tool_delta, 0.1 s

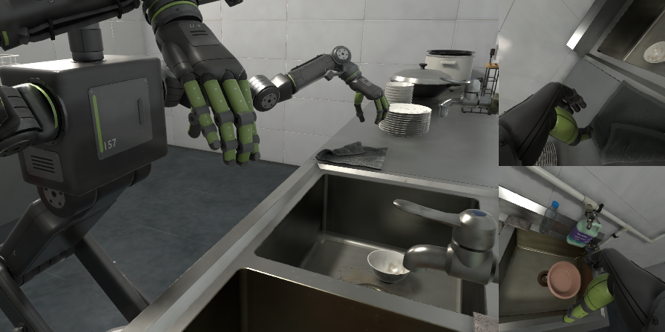R -37 140 460, 0 100 0, 61 0 -79, 96, tips 15 -12 123, 21 106 124, 4 106 125, -13 107 122, -28 104 102. L 392 319 1270, 17 98 8, -76 7 65, 36, tips 15 -21 124, 21 -72 126, 4 -72 125, -13 -73 121, -28 -75 109. Camera 1248, 0 35 94, 100 1 0

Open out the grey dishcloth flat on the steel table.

R500500500500500500500 L505508517499502503499t500500500m500500500l500500500
